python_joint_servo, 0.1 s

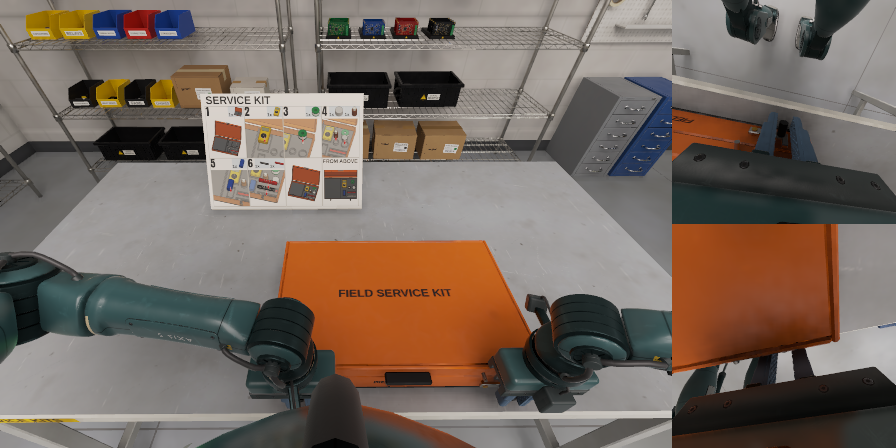R joints 74 73 -110 133 -119 69 -115, 276 -276 33, -1 0 -100, 1 -100 0, 20. L joints 63 28 -97 124 -121 87 -81, 274 56 34, 0 -1 -100, 0 100 -1, 19. Torso joints 442. Base. Head 0 43. Camera 112 0 555, 73 0 -68, 0 -100 0
right.servo_j([1.288, 1.279, -1.918, 2.321, -2.073, 1.197, -1.999])
right.gripper.move(0.020)
left.servo_j([1.099, 0.485, -1.701, 2.165, -2.113, 1.518, -1.420])
left.gripper.move(0.019)
torso.move(0.442)
base.move(0.000, 0.000, 0.000)
head.move(-0.002, 0.751)

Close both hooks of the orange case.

right.gripper.move(0.000)
left.gripper.move(0.000)
